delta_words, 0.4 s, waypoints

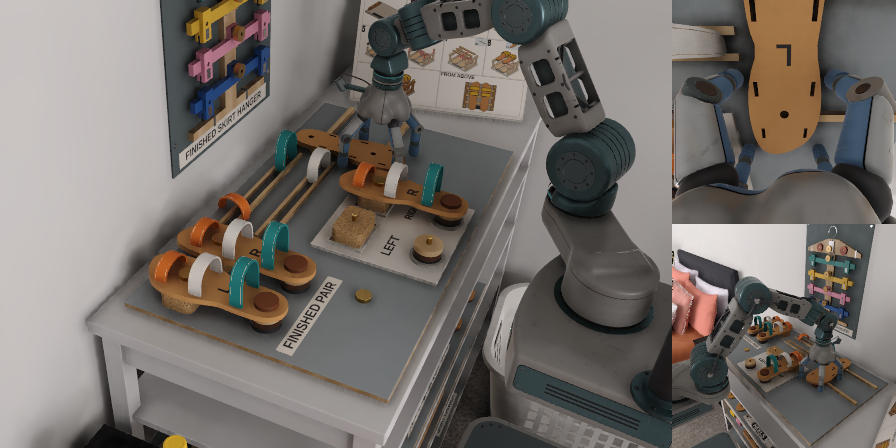R 141 843 1405, -1 100 0, 93 0 36, 138, tips 0 -79 158, 78 0 157, 0 79 157, -79 0 157. Base. Camera 876, 4 59 81, 100 -6 0

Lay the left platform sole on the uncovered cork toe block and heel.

R right 0 tipnear 1 ccw 1 close 29t500516500i483500500m500485500r515500500 B500500501
